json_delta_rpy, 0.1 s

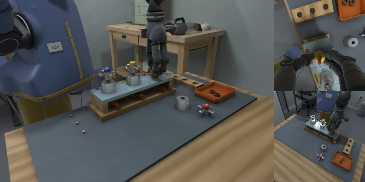R 633 28 930, 0 0 -100, 76 -66 0, 24, tips 0 -25 176, 15 20 178, -15 22 178. Camera 941 -592 1165, -48 76 -43, 85 52 -3

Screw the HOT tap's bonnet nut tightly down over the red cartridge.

{"arm": {"position": {"x": 0.3, "y": 0.0, "z": 0.4}, "rotation": {"roll": 0.0, "pitch": 0.0, "yaw": -10.6}, "grip": 0.06, "thumb": {"thumb_x": 0.0, "thumb_y": 1.9, "thumb_z": -1.0}, "index": {"index_x": 0.0, "index_y": -1.2, "index_z": -0.5}, "middle": {"middle_x": 0.0, "middle_y": -1.2, "middle_z": -0.6}}}
